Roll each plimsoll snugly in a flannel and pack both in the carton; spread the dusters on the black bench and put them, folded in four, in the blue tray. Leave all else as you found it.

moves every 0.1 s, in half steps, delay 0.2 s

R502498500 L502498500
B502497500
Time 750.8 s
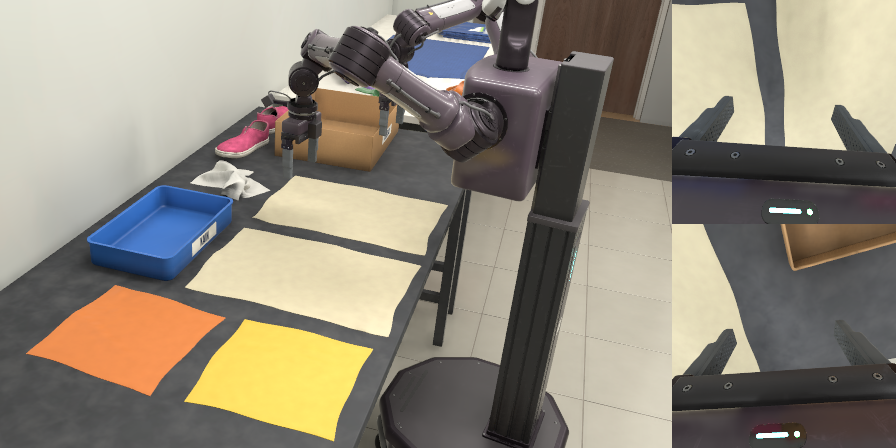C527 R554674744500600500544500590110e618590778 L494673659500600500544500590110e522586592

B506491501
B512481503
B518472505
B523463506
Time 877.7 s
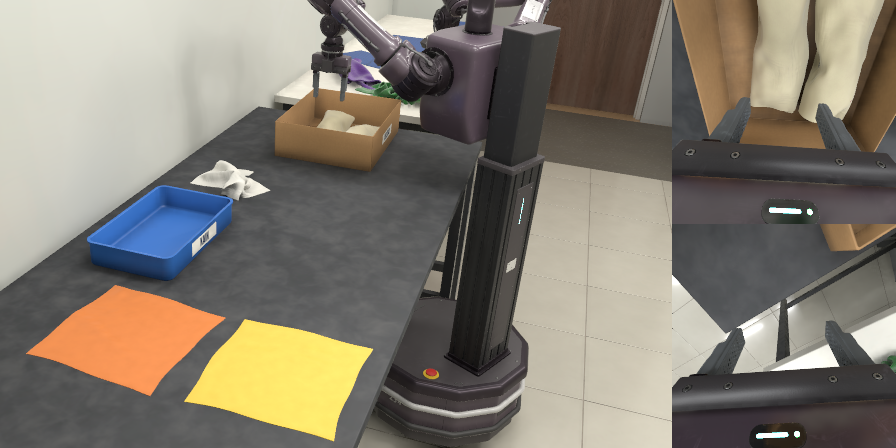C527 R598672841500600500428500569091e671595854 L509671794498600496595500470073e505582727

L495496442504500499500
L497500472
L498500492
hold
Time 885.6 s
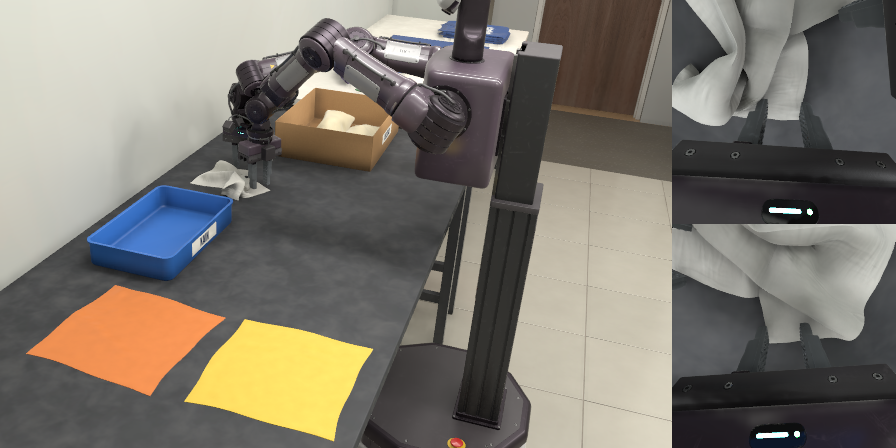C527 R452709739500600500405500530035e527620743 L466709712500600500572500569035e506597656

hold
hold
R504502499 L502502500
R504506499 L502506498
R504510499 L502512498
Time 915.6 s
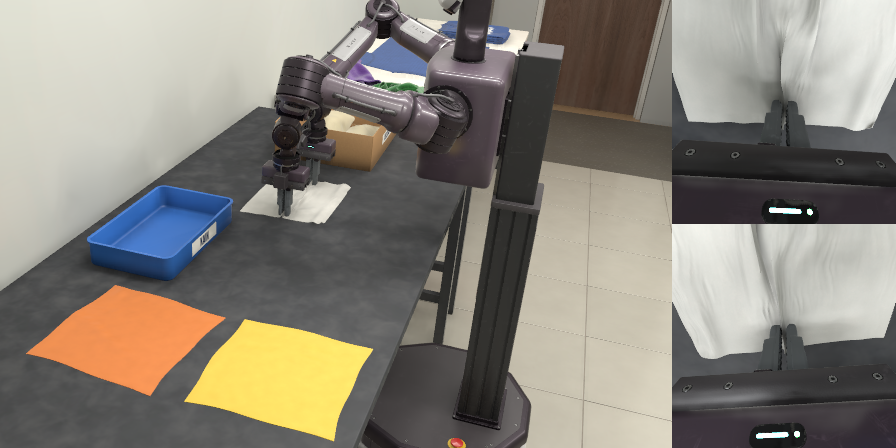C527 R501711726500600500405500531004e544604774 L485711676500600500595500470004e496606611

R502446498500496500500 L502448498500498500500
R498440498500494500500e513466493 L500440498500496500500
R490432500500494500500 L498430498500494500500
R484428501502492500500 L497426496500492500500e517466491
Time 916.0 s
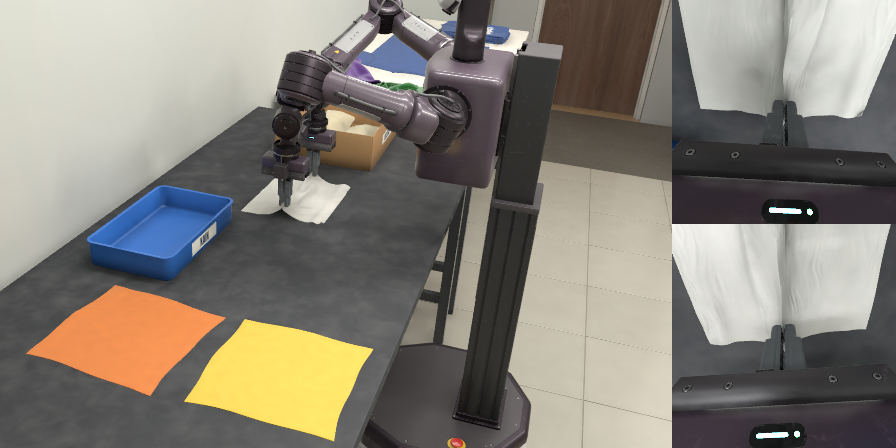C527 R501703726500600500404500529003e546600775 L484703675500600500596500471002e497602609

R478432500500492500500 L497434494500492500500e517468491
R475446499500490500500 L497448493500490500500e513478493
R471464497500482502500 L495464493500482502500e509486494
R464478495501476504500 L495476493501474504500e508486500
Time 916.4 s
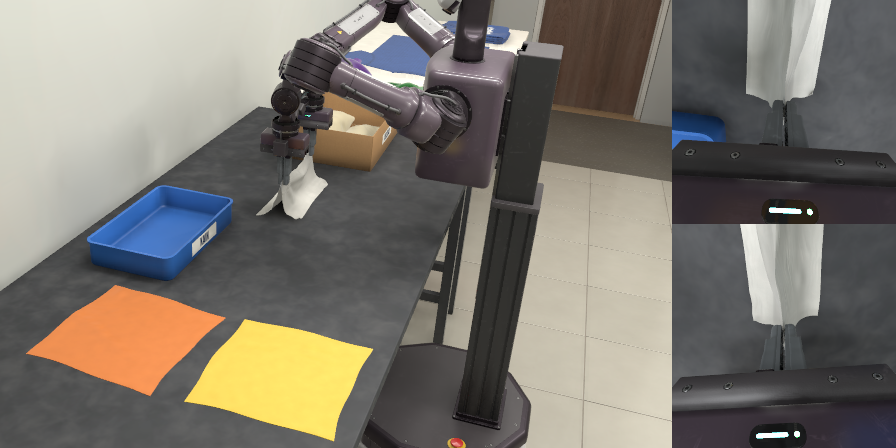C527 R497688726500600500403500524003e550592773 L484688675500600500597500476002e501595606

R458486492499472506500 L496484491499470504500e510480500
R451488489499468506500 L498488490499470504500e508486498
R442488487499468506500 L498490488499470506500e505494495
R435490482501470506500 L495490487499468506500
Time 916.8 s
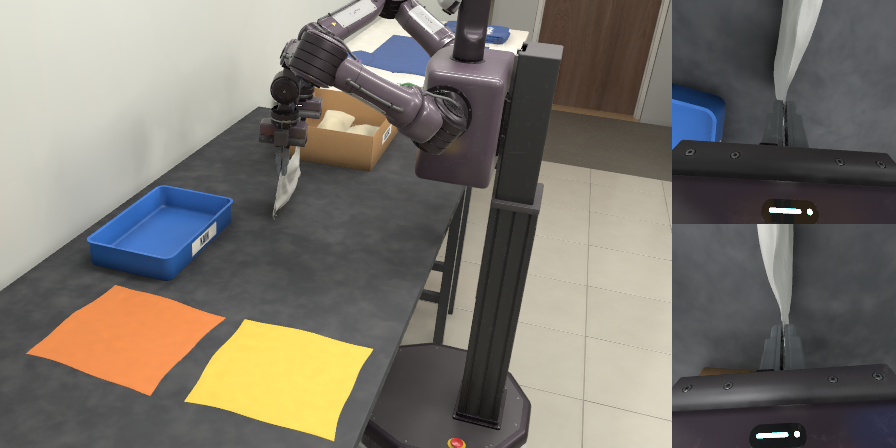C527 R490682725498600500401498510003e548589768 L482682673498600500600502490002e504591604

R429492479501470506500 L495492485501468506500
R427494479499470506500 L497494484501470504500
R442496483499476506500 L498496488499478504500e502496500
R461498487499484504500 L498498492498484502500e505490505
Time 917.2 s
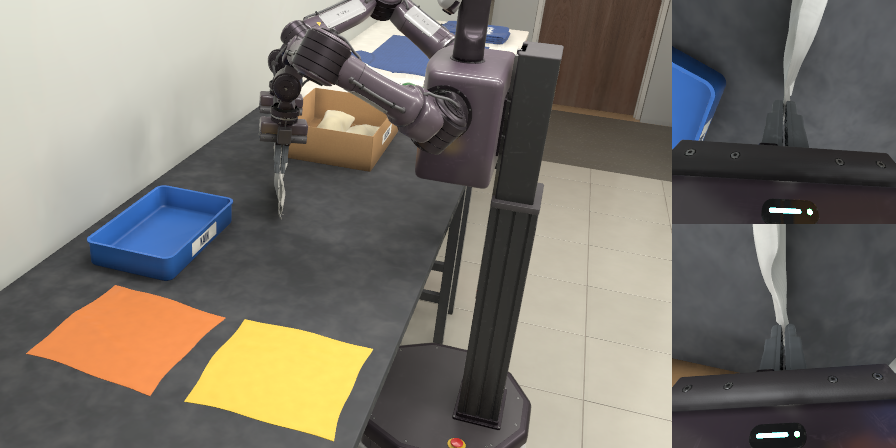C527 R474680721494600499402494483003e542589758 L481680670493600499598507517002e505590602

R481498498500492502500
R496498501 L504498501500498502500
hold
L502498500500500500500
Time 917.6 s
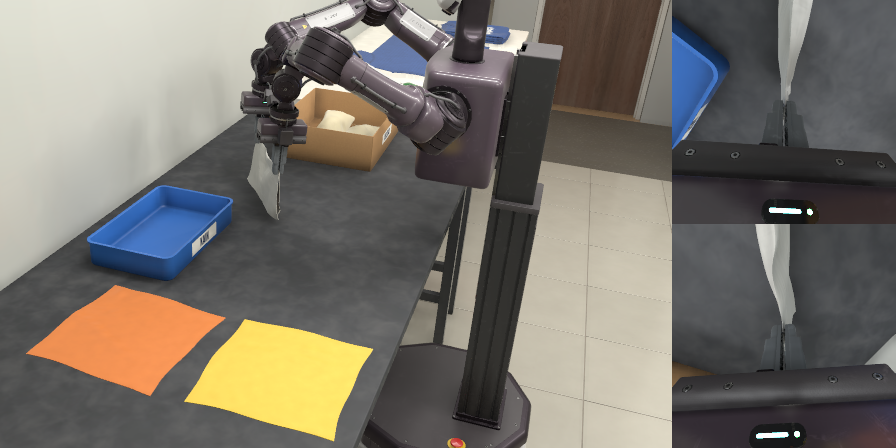C527 R464680718492600498405492471003e538591751 L480680668492600497595508529002e506589601

hold
hold
L504500501
R503500504
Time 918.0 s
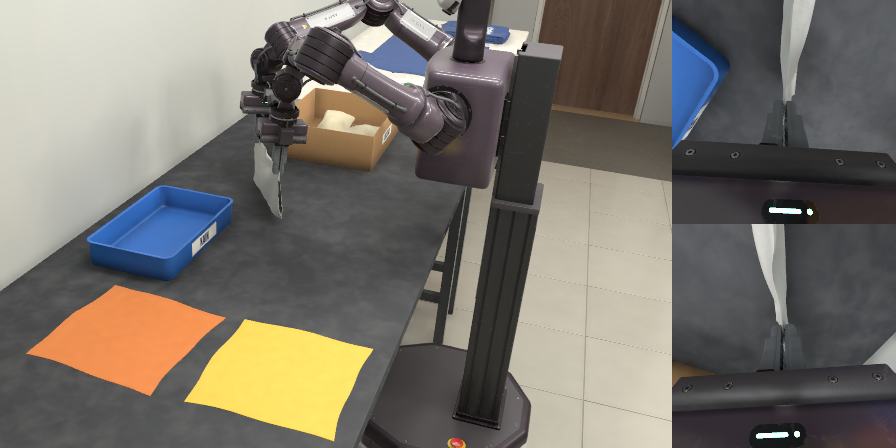C527 R464679718492600498405492470003e538591750 L480680668492600498595509530002e506589601

hold
hold
hold
hold
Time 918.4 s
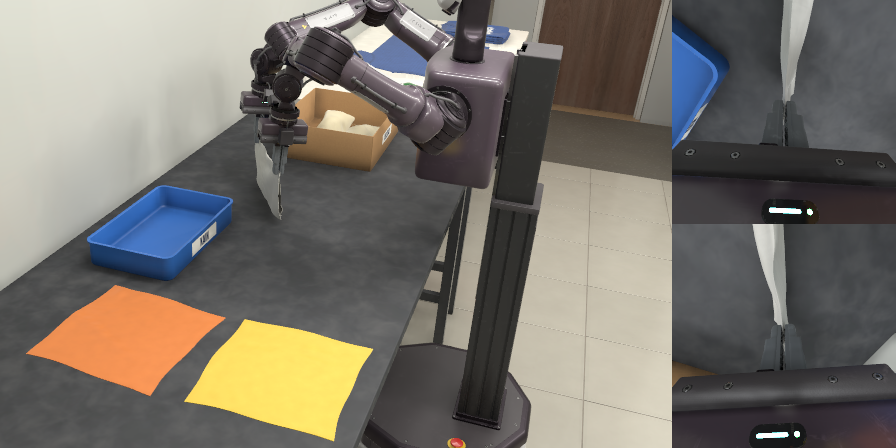C527 R464680719492600498405492471003e538591751 L480680668492600498595509529002e506589601

hold
hold
hold
hold
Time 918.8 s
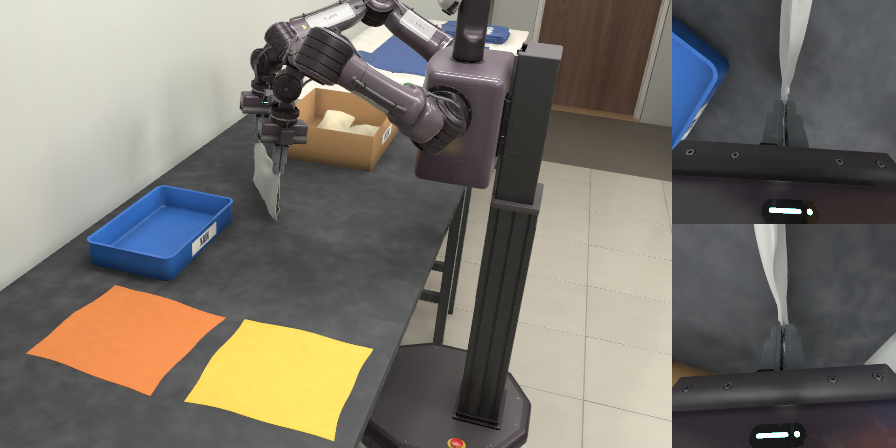C527 R464680719492600498405492471003e538591751 L480680668492600498595509529002e506589601

hold
hold
hold
hold
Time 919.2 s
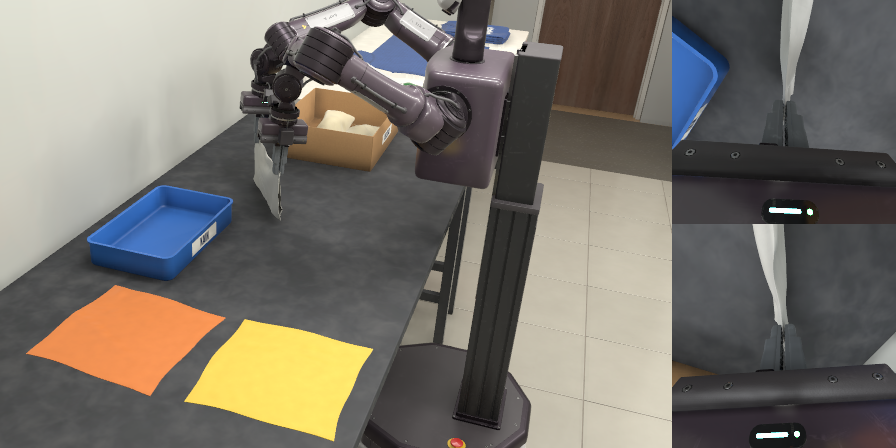C527 R464680719492600498405492471003e538591751 L480680668492600498595509529002e506589601

hold
hold
hold
hold
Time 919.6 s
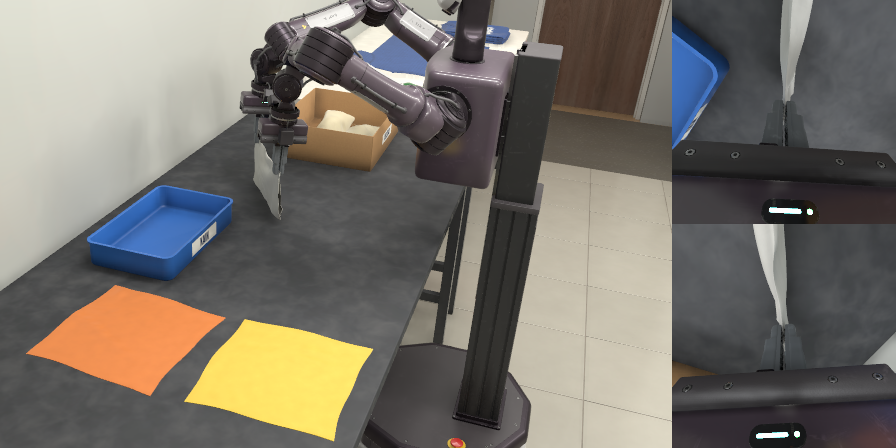C527 R464680719492600498405492471003e538591751 L480680668492600498595509529002e506589601

hold
hold
hold
hold
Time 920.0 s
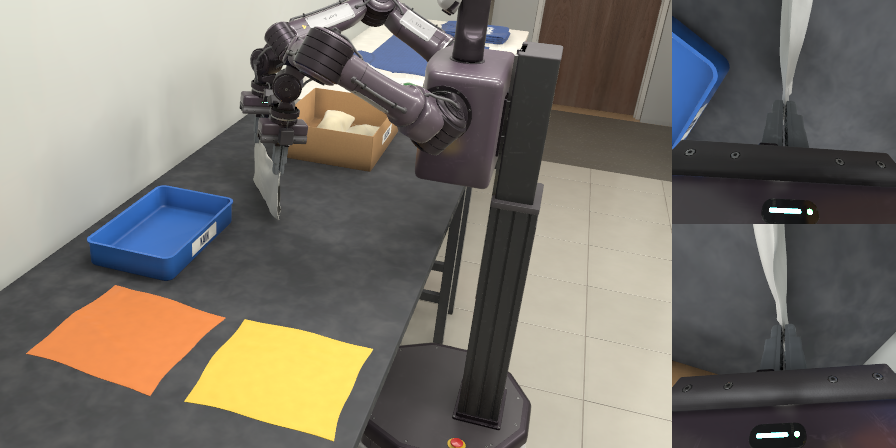C527 R464680719492600498405492471003e538591751 L480680668492600498595509529002e506589601

hold
hold
hold
R511508504498498502500 L511508502
R520518508499498504500 L519516504499500504500
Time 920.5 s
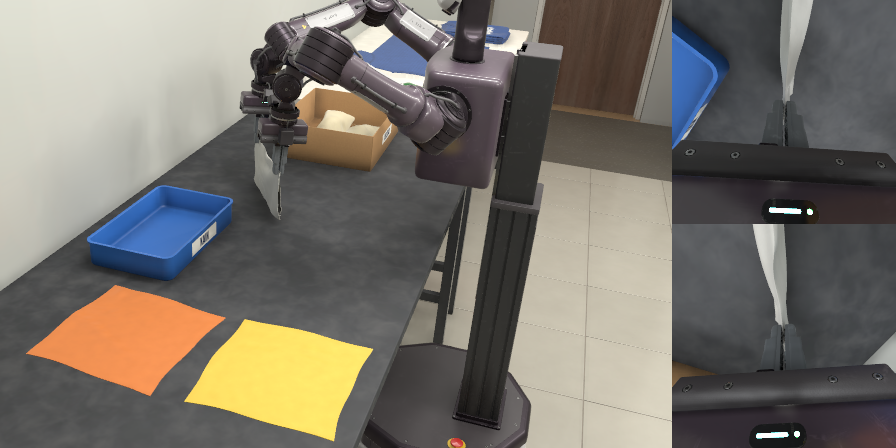C527 R464680719492600498405492471003e538591751 L480680668492600498595509529002e506589601

R529524511499500504500 L528524509499500506500
R535528514497500507500 L537528511497500507500
R541530514496500509500 L541530512498500509500
R543530514496500509500e524504548 L544528516498500511500
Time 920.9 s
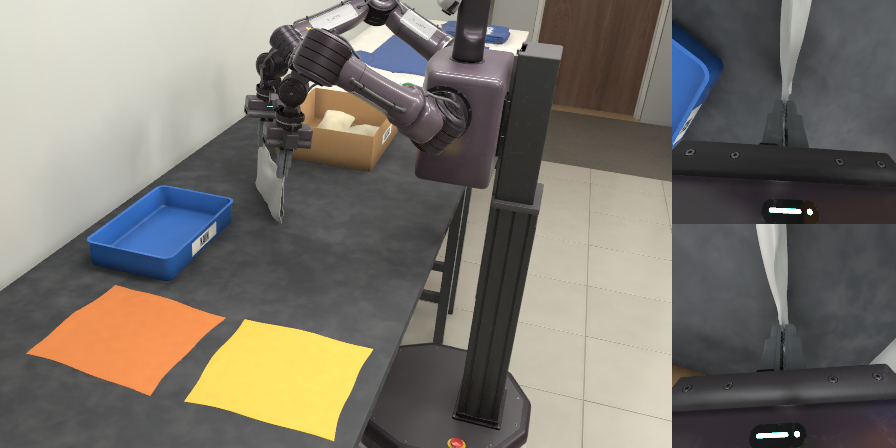C527 R467683720490599497405489470003e540592756 L483683669489599497595511529002e505590602

R547528513496500509500 L546528516496500511500
R547528513496500511500 L547528513496500509500
R546530516496500511500 L545530514498500511500e490500553
R546532516498500511500 L546532516498500511500
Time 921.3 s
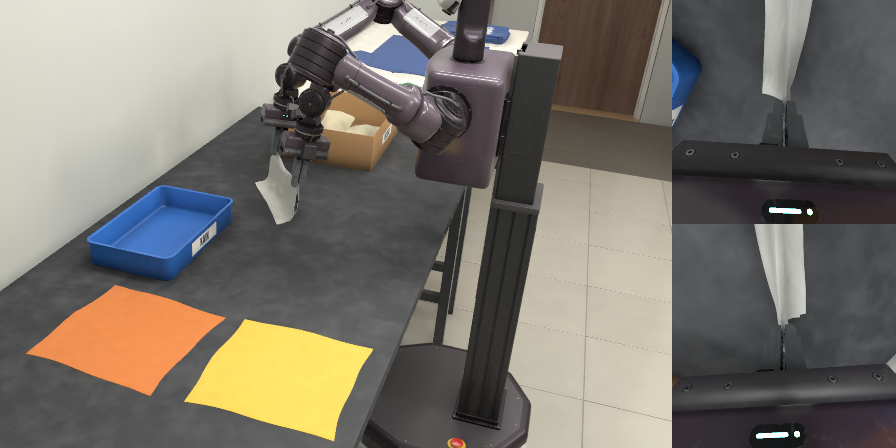C527 R475689723484599495406483470003e545593768 L491689671483598495594517529002e503591609

R545532514496500513500 L545532514496500511500
R545534512496500513500 L543534512496500513500
R543536512496500513500 L541534512496500513500
R541534510496500513500e528546548 L541534512496500513500
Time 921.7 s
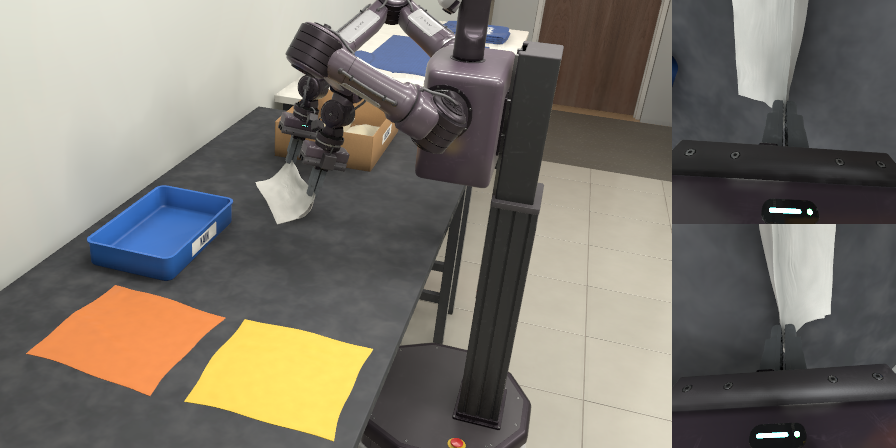C527 R486697726474596492408473471003e552595778 L502697675474596492592527528002e501592621

R537530511496500511500e533558553 L539530511496500513500e515504591
R535526512496500511500e535554546 L534526510496500511500e528494590
R532520510496500513500e533540536 L530520508496500511500e527502578
R527516505496500511500e535536532 L528518507496500511500
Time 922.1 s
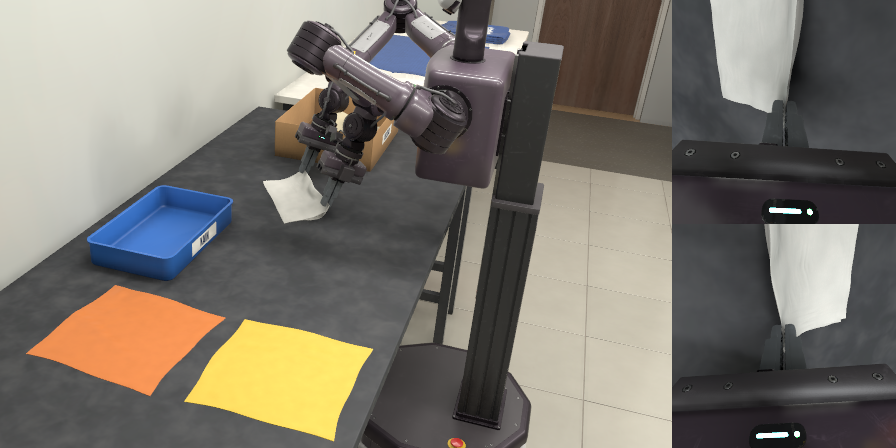C527 R494704728466593489411464472003e559604788 L510704677466593490589535528002e501594640

R519512502498500509500e525534522 L521514504498500509500
R513508502499500506500e519526517 L513508502
Re510514508 L506502499500500502500
hold
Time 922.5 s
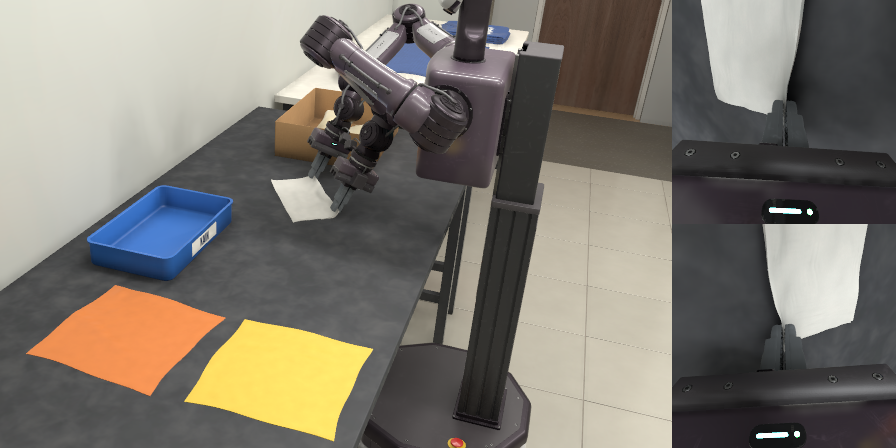C527 R500709731458590487414456473003e566612796 L517709680458590487586544526002e507596655

hold
hold
L502500498
L501500496
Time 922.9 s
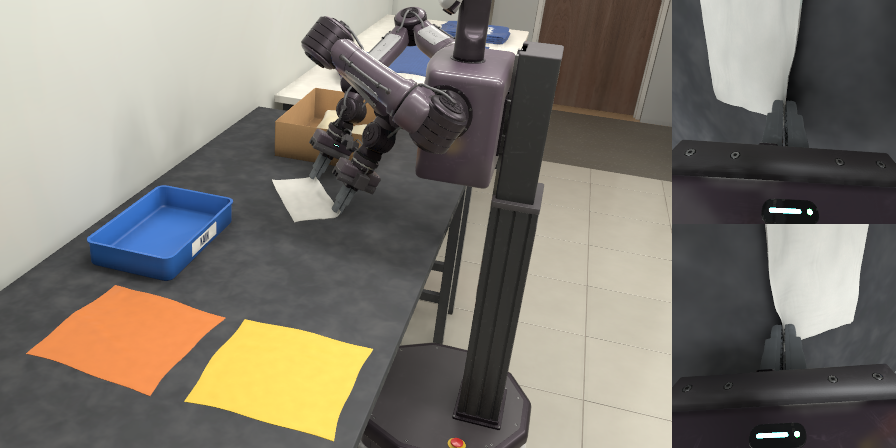C527 R501709731457589486415455473003e567614797 L517709680457589487585545526002e507596657

R499498496
hold
hold
hold
R502500498500500500514 L502500498500500500514
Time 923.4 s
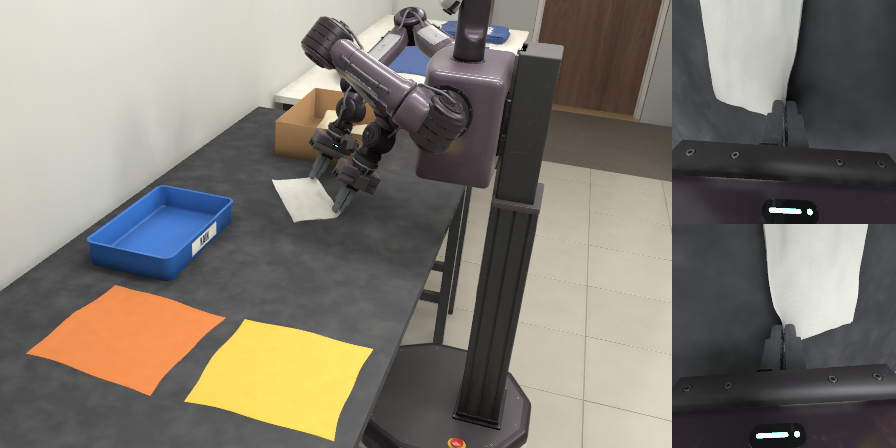C527 R501709731457589486415455473003e567614797 L517709679457589487585545526002e507596656

hold
R502498498
hold
hold
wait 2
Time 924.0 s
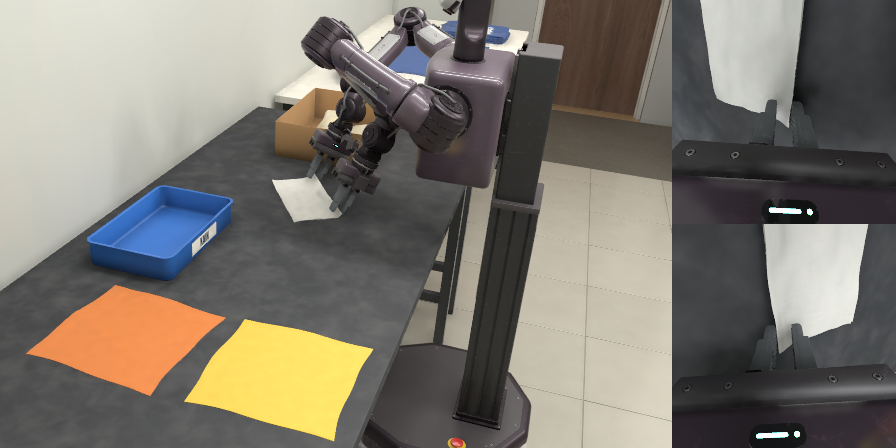C527 R501709731457589486415455473017e567614797 L517709679457589487585545526016e507596656

hold
R504498499 L504498499
R508496500 L508496500e509490506
R511490502500500500503 L513490502500500500503e514484510
R515482501 L515482501e511486504
R516476501502500498506 L515476501502500498506e511478492
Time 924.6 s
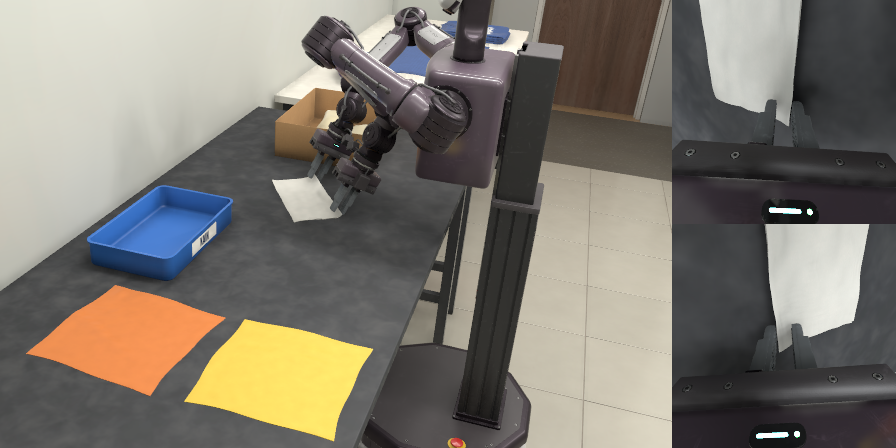C527 R501709731457589486415455473017e568614797 L518709680457589487585545526016e508595657

R515470503503500493500 L515472503503500493500e513464481
R515464501504500489505 L515464503504500489505e509458462
R515454501505500485500 L515454503505500485500e496462438
R515454501507500482503 L515454501505500483503e489472433
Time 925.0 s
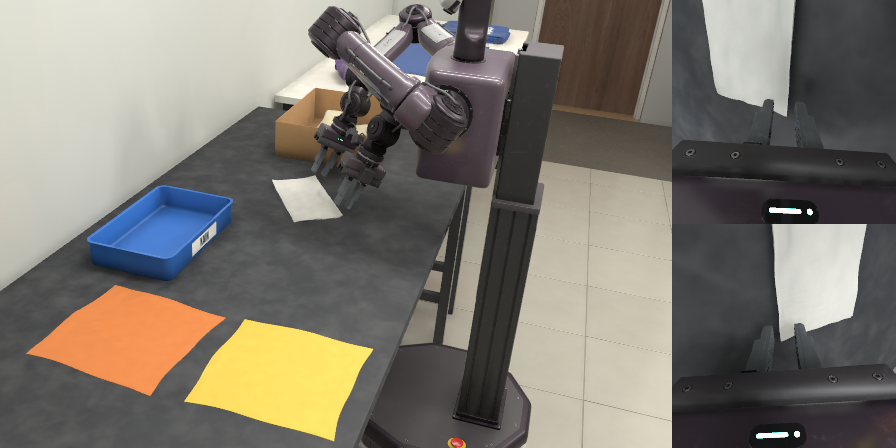C527 R505705732459590487414457473023e571611798 L521705681459590487586543526022e511590656

R510460500506500487500 L510464500504500487500e490482447
R506476501502500491500 L506478499503498493500e496490466
R504490501 L504490499
L502496500500500498500
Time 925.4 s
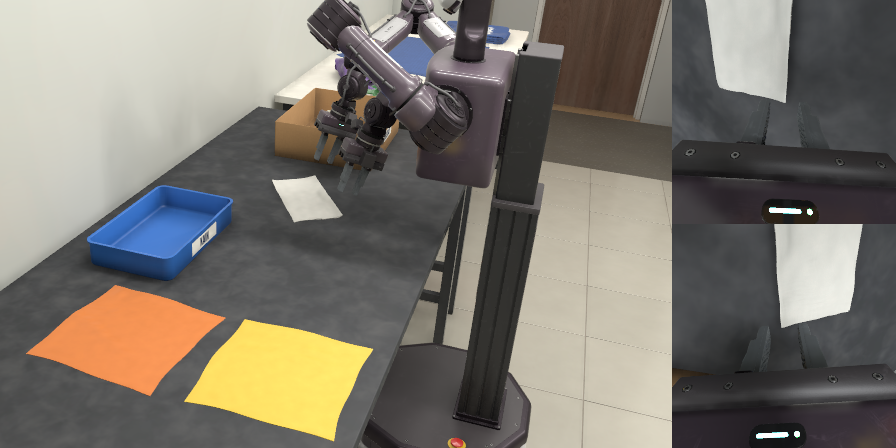C527 R507695732469595491410468472031e570604795 L523696681469595490590532528030e510583644

hold
hold
hold
hold
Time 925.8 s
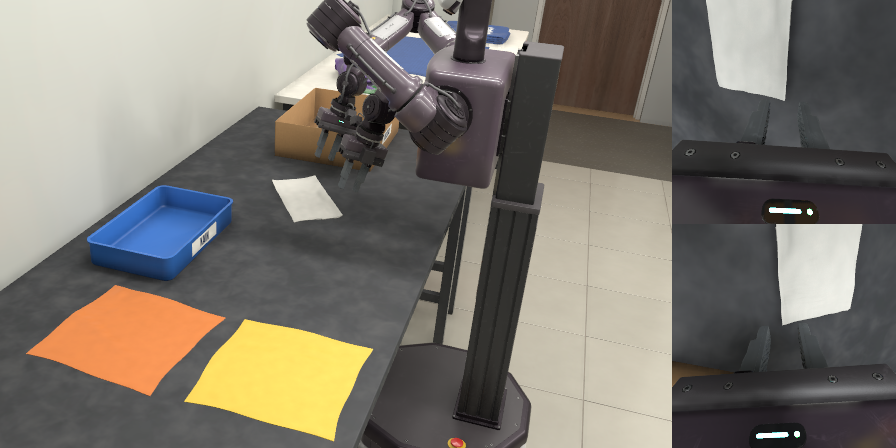C527 R508694733471595491409469472031e570604795 L524694682471595491591531528030e510582642

R501498496
hold
hold
hold
R501496496500506498500 L487496496502508498500
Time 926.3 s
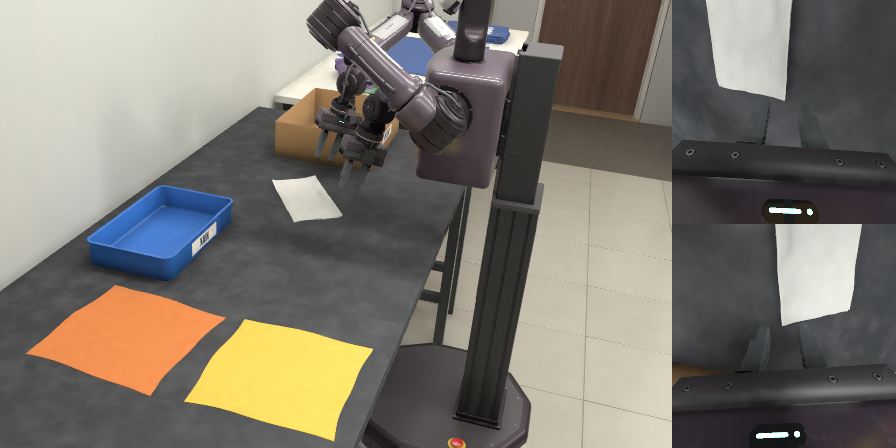C527 R508694733471595491409469472031e570604795 L524694682471595491591531528030e510582642

R503494493499514494503 L473494495503516493503
R504492487500522488500 L460492493504522491500
R503490485499526486500 L452492493506526489500
R505492485499526486500 L452492495506528487500
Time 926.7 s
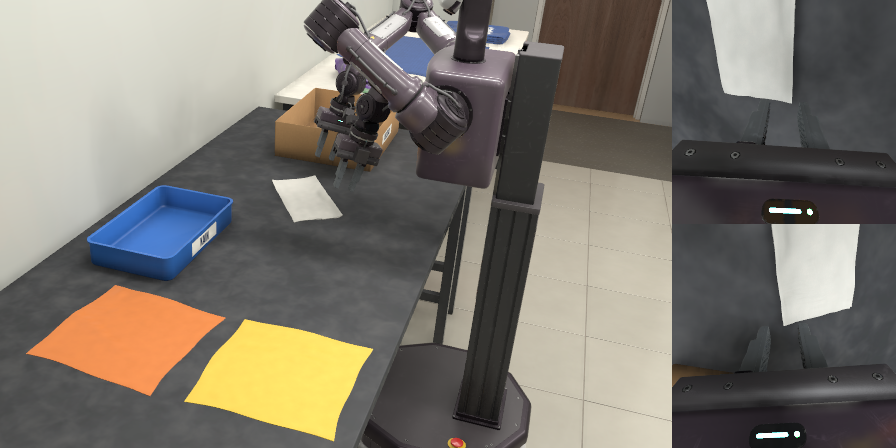C527 R508693732473596492406472479031e568603794 L520694681474596494594527521030e508582636

R507494484497526486500 L457492498504528487500
R507494482497528486500 L460494502504528489500e496508446
R505494485498528488503 L462496505506528489503e498508456
R505498483498526490500 L465498507504530489500
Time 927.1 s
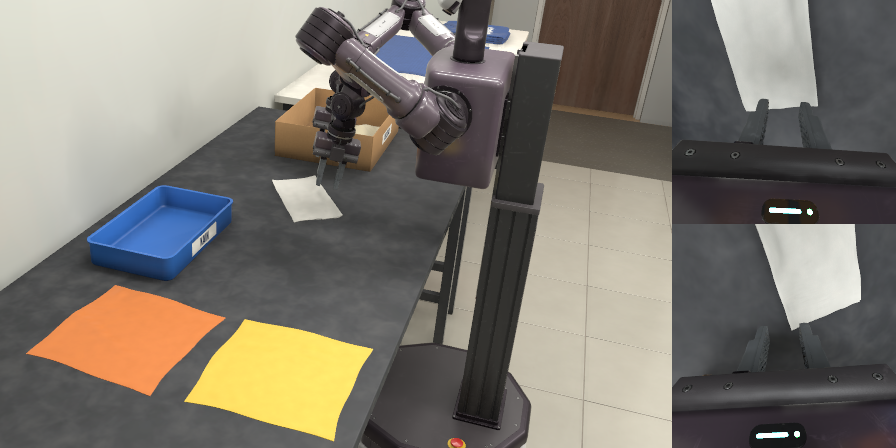C527 R509692728483598495402483499034e562601790 L509692681483599502599517502033e506584620

R504500481498528490500 L467500510502530489500
R504500479497530493500 L468500512500530492500
R504502479495530497500 L468502514501532496500
R506504478495530497500e486502489 L470504516501532496500
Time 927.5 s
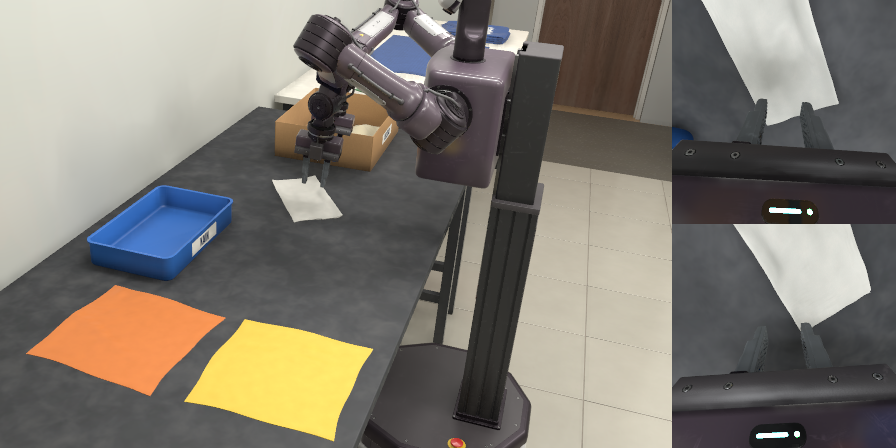C527 R509692725490599496403491521037e557601786 L501692683493599507598509480036e505586613

R506504477495530497500 L472504515499532494500
R503506475495530497500 L472506514499530496500
R503508475495530497500 L474506515501530496500
R504508477495532497500 L478508514501532494500e497502525
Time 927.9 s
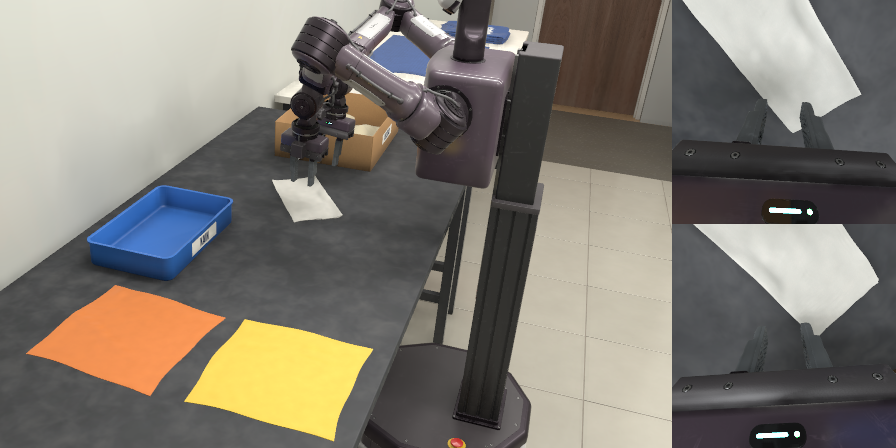C527 R510693720491599495410494543037e554601783 L494693686499600508590505457036e504588614

R501508475495532497500 L480508514501532496500e495504529
R501508475495530497500 L485508515501530496500e490514522
R500510478495530497500 L490510512499530496500e485524519
R498512478498530498500 L492512514500532498500
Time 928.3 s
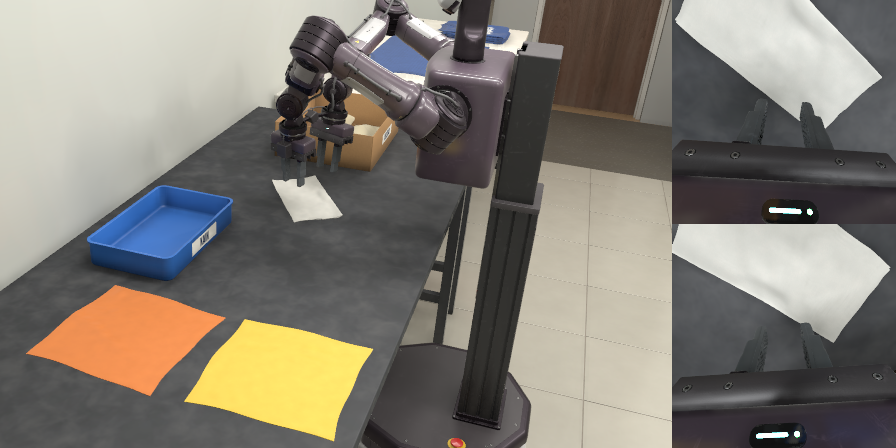C527 R510695714492599493423498563037e550604781 L489695690505600508577502437036e503588619

R495512476500530500500 L493512516500532500500
R495514474500532500500 L497514517500530500500
R495518474500532502500 L498518521500530500500
R495520476500532502500e477512476 L498520521500532500500e492518534
